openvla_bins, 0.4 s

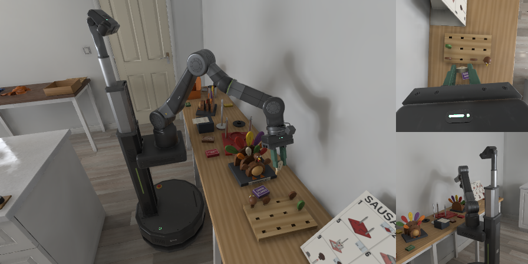R 321 123 762, 16 98 15, -95 19 -25, 27. Base. Camera 744, -5 -84 -53

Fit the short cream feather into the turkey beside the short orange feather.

102 72 156 123 112 121 0 128 128 128
